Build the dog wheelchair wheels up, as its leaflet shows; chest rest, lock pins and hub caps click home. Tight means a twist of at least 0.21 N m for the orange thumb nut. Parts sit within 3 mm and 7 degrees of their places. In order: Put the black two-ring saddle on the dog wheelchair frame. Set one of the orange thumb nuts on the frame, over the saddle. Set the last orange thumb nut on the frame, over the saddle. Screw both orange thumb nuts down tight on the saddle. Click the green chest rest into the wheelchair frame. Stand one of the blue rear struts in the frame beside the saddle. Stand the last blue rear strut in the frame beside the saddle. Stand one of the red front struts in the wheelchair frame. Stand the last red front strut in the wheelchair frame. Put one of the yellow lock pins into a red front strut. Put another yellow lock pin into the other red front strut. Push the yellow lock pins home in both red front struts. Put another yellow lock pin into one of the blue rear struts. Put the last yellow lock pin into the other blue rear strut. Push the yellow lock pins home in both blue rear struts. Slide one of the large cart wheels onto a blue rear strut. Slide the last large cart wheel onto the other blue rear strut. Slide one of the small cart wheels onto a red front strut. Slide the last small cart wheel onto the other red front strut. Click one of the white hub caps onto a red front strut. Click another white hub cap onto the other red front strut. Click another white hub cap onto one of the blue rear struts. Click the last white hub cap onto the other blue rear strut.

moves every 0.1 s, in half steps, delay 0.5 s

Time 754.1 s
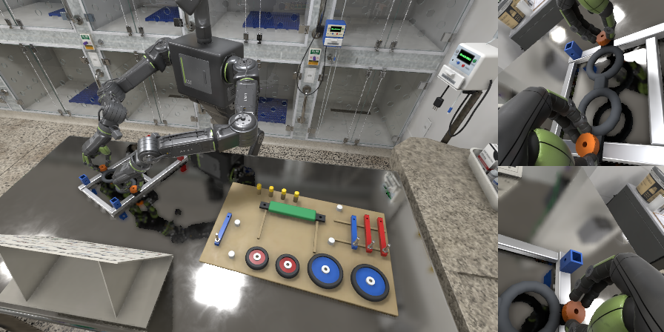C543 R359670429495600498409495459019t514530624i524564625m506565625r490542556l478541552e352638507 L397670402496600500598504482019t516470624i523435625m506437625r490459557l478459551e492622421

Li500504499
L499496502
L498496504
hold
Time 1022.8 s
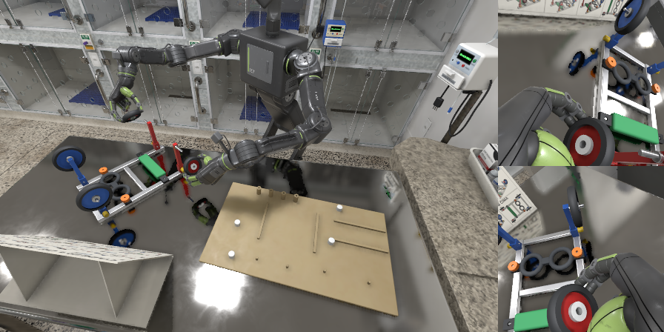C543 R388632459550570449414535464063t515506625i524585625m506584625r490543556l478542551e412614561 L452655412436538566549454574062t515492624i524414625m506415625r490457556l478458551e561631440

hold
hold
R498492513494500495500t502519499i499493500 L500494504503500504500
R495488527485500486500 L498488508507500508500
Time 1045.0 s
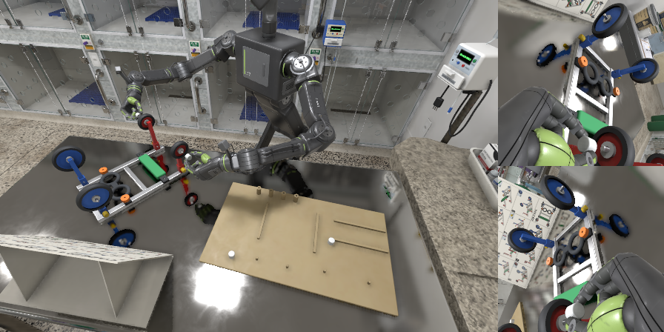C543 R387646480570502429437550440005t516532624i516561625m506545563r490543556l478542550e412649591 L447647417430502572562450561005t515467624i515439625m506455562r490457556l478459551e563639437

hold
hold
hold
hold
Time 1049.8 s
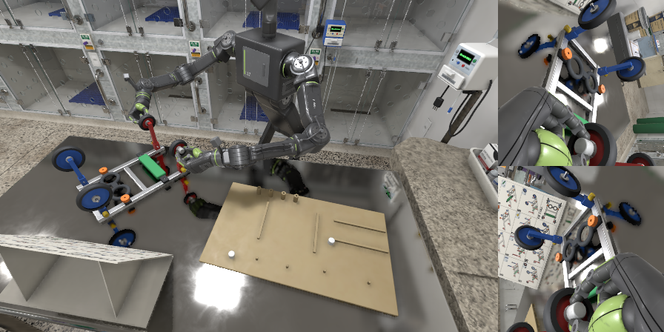C543 R394646472567500426435550442003t511534624i521558624m506545563r490543556l478542551e412650589 L440645424429500571561451562003t507466623i516442625m506455562r490457556l478459551e560639436

Rt502514494i499492496
Rt503515494i499491496
Rt504516494i500491496 Lt511476490i502523490
hold
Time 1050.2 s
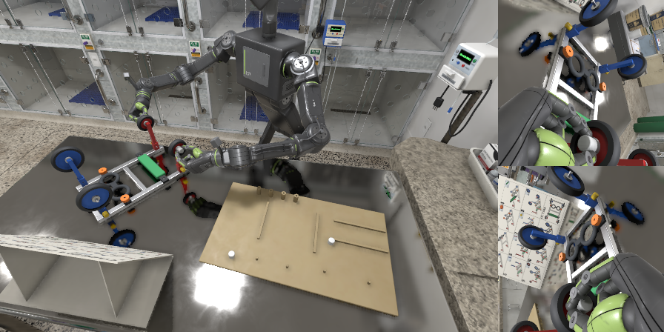C543 R395644471567499426435549441000t515543621i520547620m506545563r490543556l478542551e412650589 L440646425430501571562450561003t516465624i522440626m506455562r490457556l478459551e560639436

Rt506517494i501493497 Li503521491
Rt506512496i501497499
Rt505507499i499503502m500500502r500499501l500499501
R506520501504500500500t505504499i499505502r500499502 L500496504t503488496i502511497
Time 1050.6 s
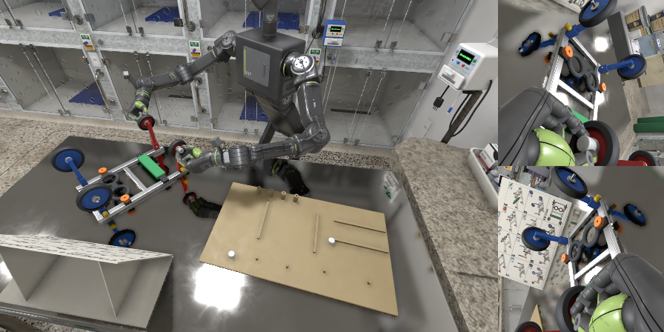C543 R394643471567499426435549441000t511540622i518545620m506545563r490543556l478542551e412649589 L440646425430500571562451561003t517466624i516440625m506455562r490457556l478459551e560639436

R501520507t504492501i497517504m500499505r500498503l501498503 L504496500t498500500i500500501
R500520509t504479502i497530505m500498508r500498507l501498505 L506496496t498502500i500498500
R503520504504500502500t504475502i497535505m500500505r500499504l500499504 L504498497t499504500i500497499
R501520503t505471502i496540505m500500505r500500502 Lt499511500i500490499m500500502r500501502l500501502
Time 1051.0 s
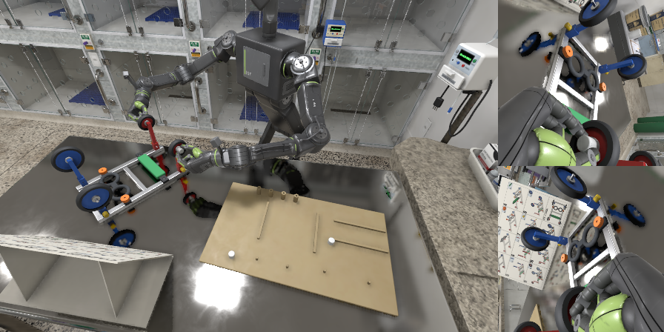C543 R394643472567499426435549441000t511540623i518545621m506545563r490543556l478542551e412649589 L440646425430501571562450561003t521466624i516440625m506455562r490457556l478459551e560639436

R501506503t503480500i498523500m500500502r500500502l500500502 L503498499t498520500i500481500m500501507r500503503l501503503
R499496506t501491500i499508500m500500503 L507496499t497516500i500485500m500501506r500501506l500502505
Rt499501500i500497500r500500502 L507496499t497511500i499489500m500500506r500501504
R499496506t499505500i500494500r500500502l501500502 L505498498t498503500i500498500m500500505l500500502
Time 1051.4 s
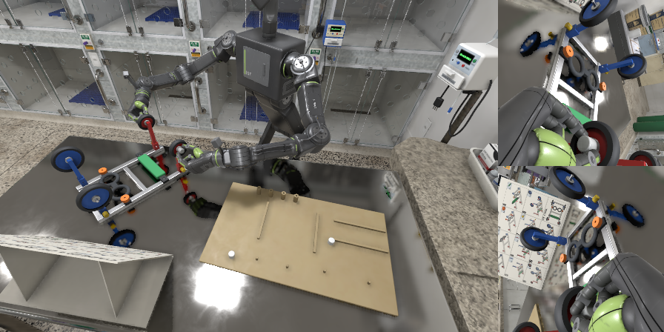C543 R394646473567501426435549442023t515520624i516572625m506544571r490540563l478539556e412650590 L441646425430500571562450561009t519470624i515436625m506455562r490458556l478459551e560639436

R496498507t499505500i500495500 L505498498t499500500m500500505r500500502l501500502
R495498506l500500501 L506498496r500500502
R494498508 L507498495r500500502l501500502
R491496513502500501500 L512498490498500499500r500500502l500500502
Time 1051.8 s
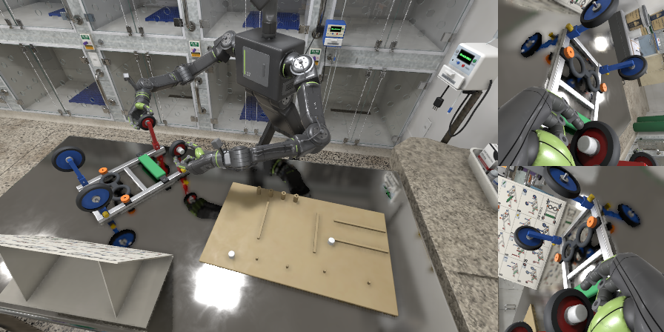C543 R394646473567501426435549442039t516509624i515584625m506544574r490540565l478539558e412650590 L441646424430500571562450561035t516487624i515419625m506456570r490460562l478461556e561639436

R486492518503498504500 L518498487497500496500r500500502
R481480515505496512500 L521496486494498490500
R479466510511492522500 L522496489485496481500
R485452495519488532500 L523498494478496473500
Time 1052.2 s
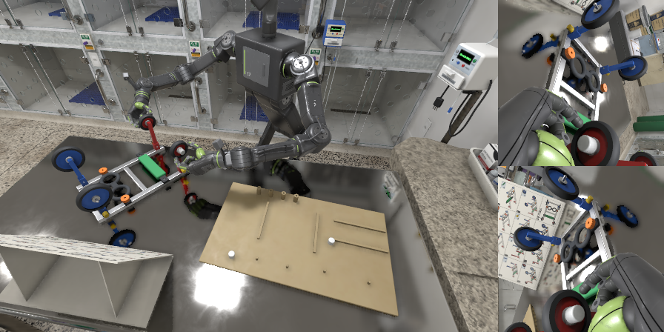C543 R392646474567501426435549442034t515513624i515580625m506544575r490540566l479539560e412650591 L442646423430500571562450561034t515487624i515419625m506456574r490460564l479461558e561639437

R496440473523486539500 L522498500473496466500
R507438459525484544500 L522498505469494460500
R515444449525484544500 L521500506467492459500
R519456445525484544500 L521502508469492460500e492450489
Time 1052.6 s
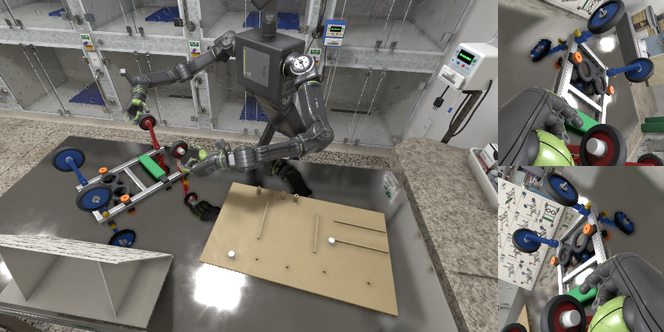C543 R388643477569511428433546443034t515513624i515580625m506544575r490540566l478539560e410645591 L446647420429510570557449565034t515487624i515419625m506456574r490460566l478461559e564635435

R523472447524486541500 L518500509472494463500e482458491
R520486456519488534500 L514498507475496469500
R515498471512492524500 L510500507482496478500
R507504486508496515500 L505498507489498486500
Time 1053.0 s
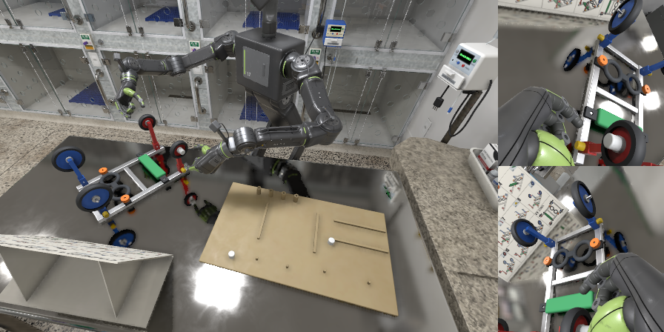C543 R389631468567549444426533441034t515513624i515580625m506544575r490540566l479539560e404631577 L452649420436549559537453580034t515487624i515419625m506456574r490460566l478461559e567623432

hold
R502498501
L501498503
hold
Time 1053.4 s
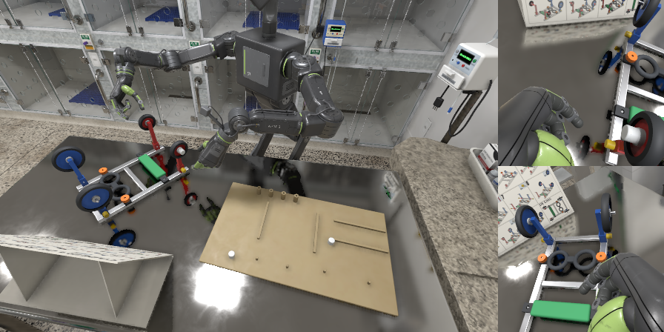C543 R391630460558568456425524439034t515513624i515580625m506544575r490540566l479539560e404621564 L454650420445569548525459588034t515487624i515419625m506456574r490460566l478461559e564616430

B501502502
B506510509
B512521519
B517532529
B521541537
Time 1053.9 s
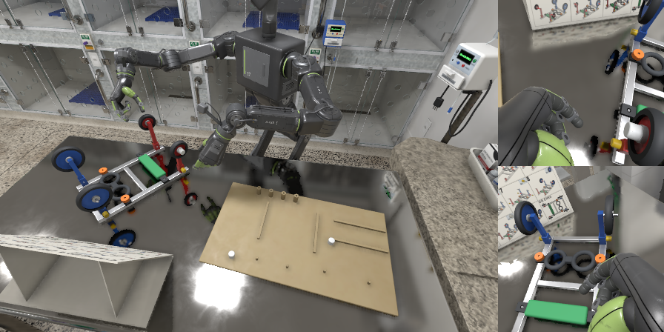C543 R392630459556571457424523439034t515513624i515580625m506544575r490540566l479539560e405620563 L455650420447571546524460589034t515487624i515419625m506456574r490460566l478461559e563616430

B525548544
B527553548
B528555550
B528555550
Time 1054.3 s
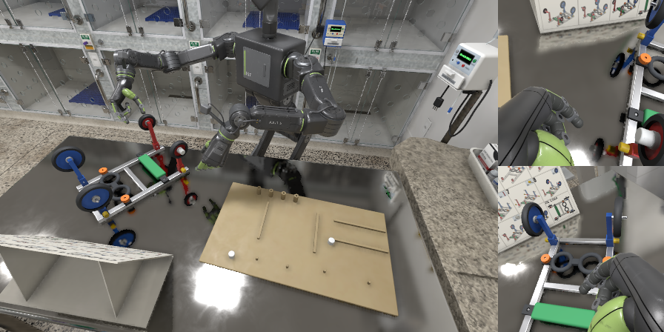C543 R396630449558570459427523436034t515513624i515580625m506544575r490540566l479539560e407620547 L461649412446572544521461590034t515487624i515419625m506456574r490460566l478461559e572616423

B528553549
B525548545
B522542539
B518533530
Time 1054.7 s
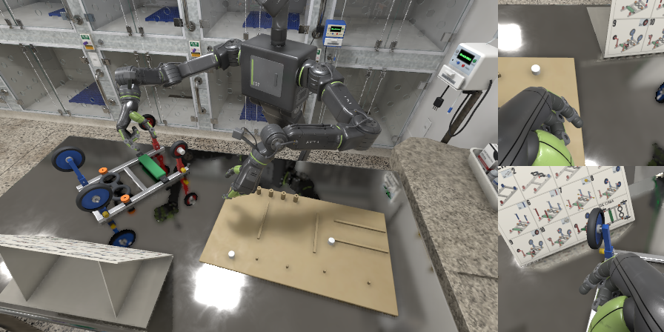C543 R425631402564571469438523425034t515513624i515580625m506544575r490540566l479539560e418620507 L495650376439571535506460591034t515487624i515419625m506456574r490460566l478461559e599616408

B512523521
R493498510 B506512511
hold
hold
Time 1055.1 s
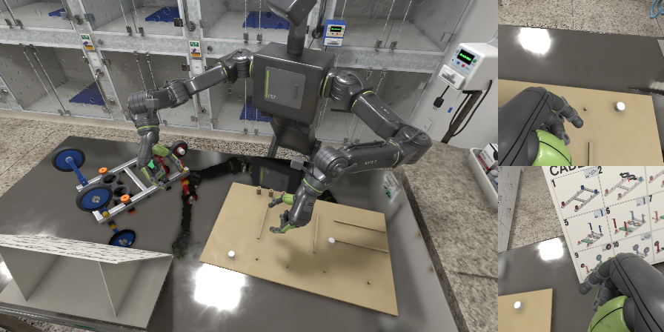C543 R453631369567571478448523418034t515513624i515580625m506544575r490540566l479539560e433620470 L525650353435571527495460592034t515487624i515419625m506456574r490460566l478461559e627616396

hold
hold
hold
hold
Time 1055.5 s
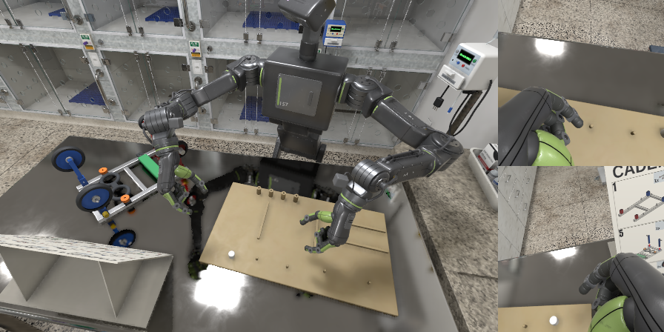C543 R466630357568571481452523415034t515513624i515580625m506544575r490540566l479539560e439621459 L539650344433571524490460591034t515487624i515419625m506456574r490460566l478461559e635616393

hold
hold
hold
hold
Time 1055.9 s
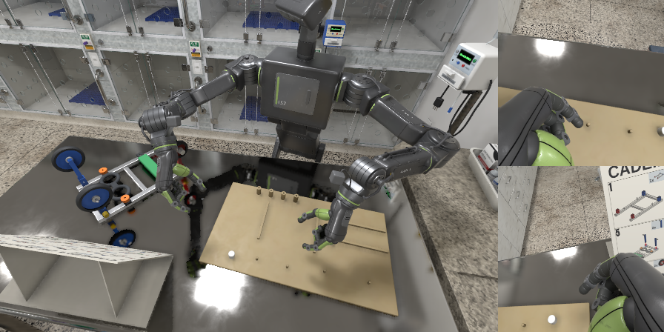C543 R465631357568571481452523415034t515513624i515580625m506544575r490540566l479539560e439621459 L538650344434571524490460591034t515487624i515419625m506456574r490460566l478461559e635616394

R514506494500498509500 L512496508497498492500
R530514486503494520500 L524496514494498481500
R548530475505488534500 L542498524490496466500
R562548466505484547500 L558504532487494455500
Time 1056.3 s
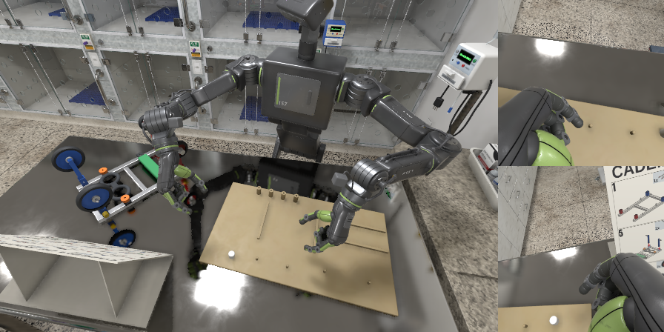C543 R465631357568571481452523415034t515513624i515580625m506544575r490540566l479539560e439621459 L538650344434571524490460591034t515487624i515419625m506456574r490460566l478461559e635616394

R569564461506482555500 L565512535484492447500
R568574463507482557500 L564522537483492444500
R561578468508482556500 L557532534485492445500
R551576474506484550500 L547538531488492449500e475494487
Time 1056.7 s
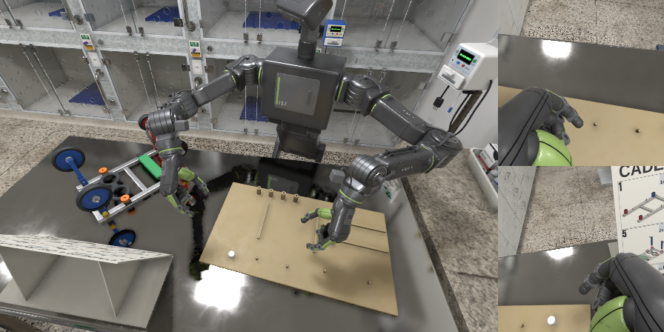C543 R470635354558580486454518413034t515513624i515580625m506544575r490540566l479539560e443619454 L544650347444581519483466593034t515487624i515419625m506456574r490460566l478461559e636613394

R533560483505488538500 L531532523489494461500
R517540493502492526500 L517522515491498473500
R506518501500496513500 L506512510497500485500
R503504504
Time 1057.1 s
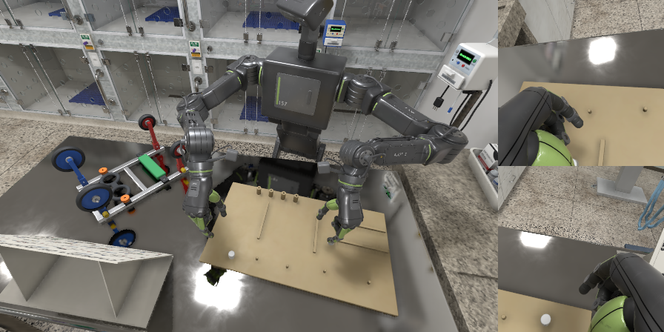C543 R484652346521598497462505408034t515513624i515580625m506544575r490540566l479539560e457618442 L559656354479598506468488594034t515487624i515419625m506456574r490460566l478461559e636610393

hold
hold
R500512504t500504500i500495500 L498512499t500495500i500505500
R498528504 L497526496
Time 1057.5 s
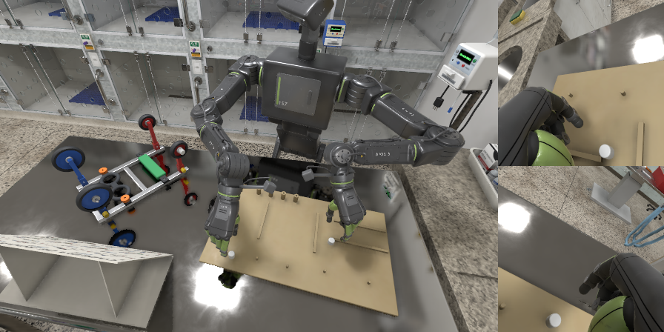C543 R488662343501600500468500405034t515513624i515580625m506544575r490540566l479539560e465619438 L565662356500600499464500593034t515487624i515419625m506456574r490460566l478461559e632610392

R496540503t500504500i500495500 L497538496502498501500t500495500i500505500
R498544504t500504500i500495500e504516500 L496542495t500496500i500504500
R500540504t500504500 L497538496t500496500i500504500
R498528504t500504500i500496500 L499530502t500496500i500504500
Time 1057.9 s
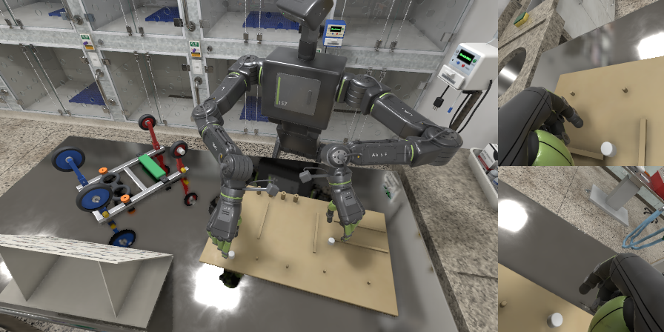C543 R488662343500600500468500405034t515513624i515580625m506544575r490540566l479539560e465620438 L565662356501600499464501593034t515487624i515420625m506456574r490460566l478461559e632611392

R500520504t500504500i500496500 L498520504t500496500i500504500
R500514504t500504500i500496500 L498512504t500496500i500504500
Rt500504500i500496500 L499504502t499496500i499504500
Rt500504500i500496500 L499500502t499496500i499504500
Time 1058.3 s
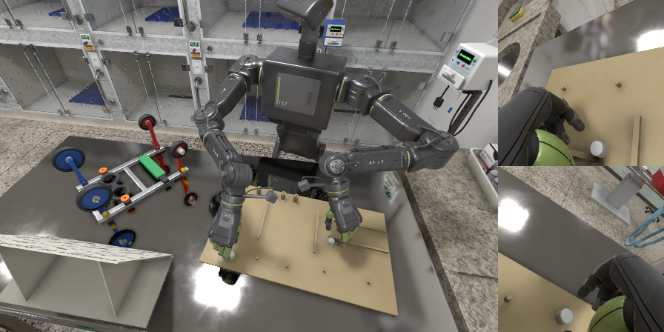C543 R488672343500600500468500405024t515519624i515573625m506544575r490540566l479539560e466623438 L564672355500600501463500593023t515480624i515427625m506456574r490460566l478461559e631615391

Rt500504500i500496500 Lt500496500i500504500
Rt500504500i500496500 Lt500495500i500505500
Rt500504500i500496500 Lt500495500
Rt500505500i501495500 Lt500496500i501505500
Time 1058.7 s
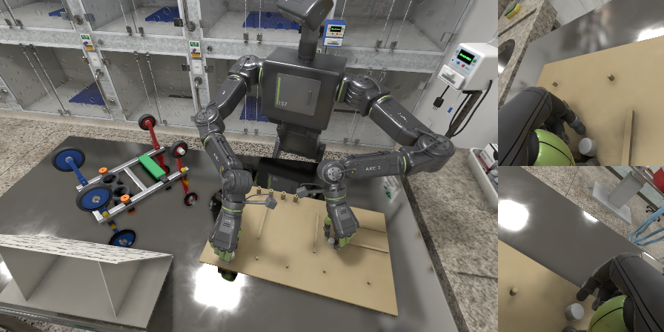C543 R488676343500600500468500405018t515523624i515569625m507544575r490540566l479539560e466625439 L564676355500600500463500593017t516476624i516431625m506456574r490460566l478461559e630617391

Rt500504500i501495500 Lt500495500i501505500
Rt500501500i500499500 Lt500499500i500502500
Rt500504499i500496499m500500499r500500499 Lt500495498i500506498m500500499
Rt501509497i501492497m500500497r500500497l501500498 Lt501491497i501510497m500500497r500500497l501499498
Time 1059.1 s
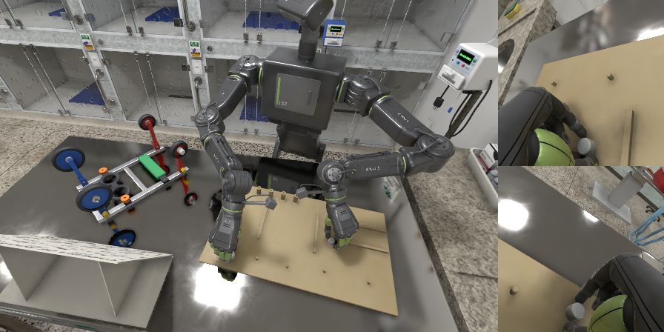C543 R488676343500600500468500405010t515529624i515563625m507544575r490540566l479539560e466625439 L564676355500600500463500593008t515470625i515436625m506456574r490460566l478461559e630617391

Rt501512496i502489496 Lt501490497i502510497
Rm500500497r500500497l501500497 Lt501494498i501505498m500500497r500500497l501500497
R498498504i501489497m500500497r500500497 Lt500496499m500500497r500500497l500500498
Rm500500497r500500497l501500497 Li500504499m500500497l500500498
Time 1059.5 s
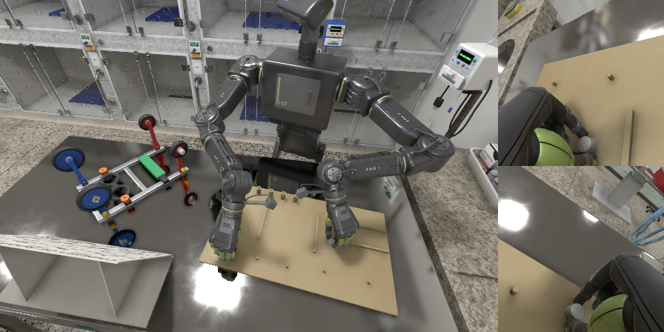C543 R488676343500600500468500405007t515530625i515561626m507544574r490540566l479539560e466625439 L564676355500600500463500593006t515468625i515438626m506456574r490460566l478461559e630617391

R496498503m500500497r500500497 Lm500500497r500499498l500499498
Rm500500497r500500497l500500498
Rt502511497m500500497l500500498
hold
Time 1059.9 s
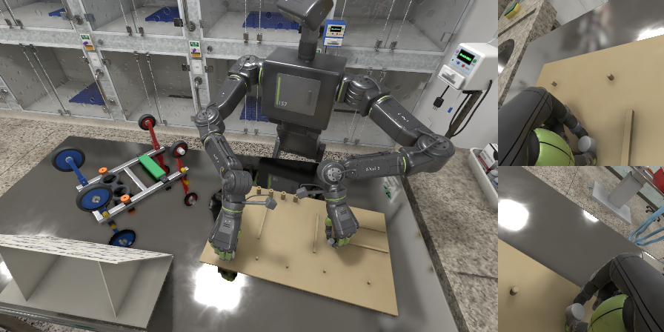C543 R488676343500600500468500405005t515532624i516560625m507544570r490540562l479539556e466625439 L564676355500600500463500593006t515468624i516438625m507456570r490460562l479461556e630617391

R500498504m500500497r499501498l500501498
L499496502498500499500
R500496504502500501500
Rm500501498r500502499l500501499
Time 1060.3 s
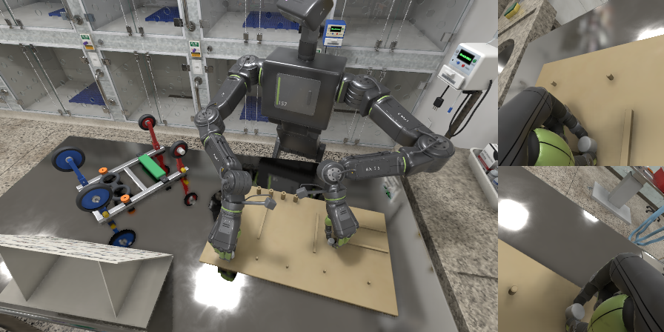C543 R488676343500600500468500405005t515532624i516560625m507544567r491540559l479539553e466625439 L564676355500600500463500593006t515468624i515438625m507456567r490459560l479460554e630617391

hold
hold
hold
hold
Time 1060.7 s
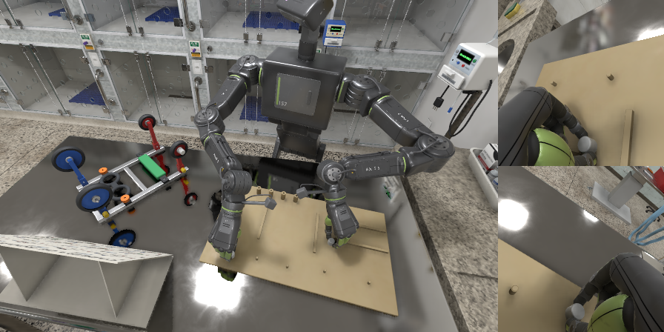C543 R488676343500600500468500405005t515532624i516560625m507544564r490541557l479540552e466625438 L564676354501600500463501593006t515468624i515438625m507456567r490459560l479460554e630617391

L498496504
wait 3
R498490504 L499492502
R497480505499500497500 L497484501499500502500e503488499
R494460517497504489500 L492468498502502510500
R491444531497506480500 L484456496504504518500
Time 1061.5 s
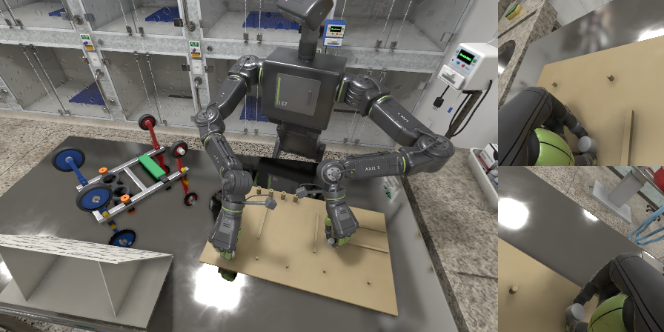C543 R488676343500600501468500405006t515532624i516560625m507545562r490542556l478541551e466625438 L564675355501600500463501593006t515468624i515438625m507456567r490459560l479460554e630617391

R484434553498508470500 L470452489507504526500
R478432570497510462500 L454452481510504534500
R473438583495512457500e415504571 L443458475513506540500
R473446592496512455500e417510583 L438466471512506542500t501494499i501505499r500499499
R474454599499512454500t503511497l500501500 L435474469511506544500t501493498i501506498m500500499l500500499
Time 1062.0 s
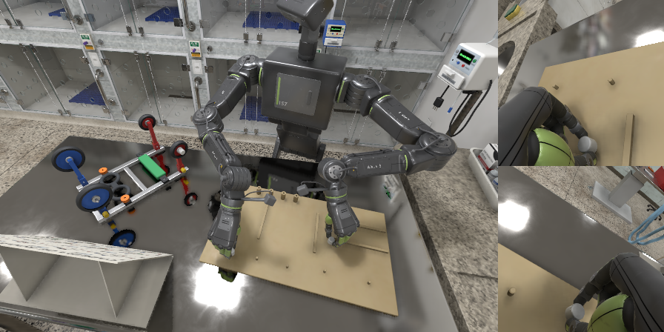C543 R487670345505600499466501406006t515532624i516560625m507545562r490542556l478541551e460623441 L563671354495600501464498593006t515468624i515438625m507456567r490459560l479460554e632614392

R474458599499512454500 L432478470511506544500t501492498i501508498m500500498r500499498l500499498
R476462596497512458500 L434480471510506541500t501491497i501509497m500500497r499499498
R479468590496510460500 L439484474510504539500t501491497i501510497r499499498l500499498
R484478571498506470500 L454490481508504529500t502490497i502511497m500500498r500499498e480512494
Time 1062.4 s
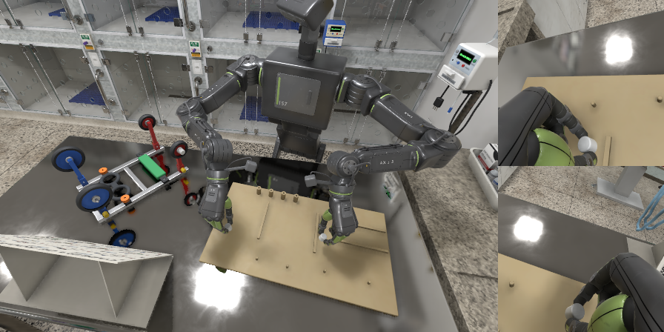C543 R483655363536593493459509409006t515532624i516560625m507545562r490542556l478541551e442625457 L549661348466593511472479594006t515468624i515438626m507456567r490459560l479460554e632613392

R490486546499504479500 L472494488504502518500t501490497
R496492521 L488496494502500510500m500499499l500500499
Lt501493498i501507498
R502496501 L502500501t500496499i500504499m500500501l501500500
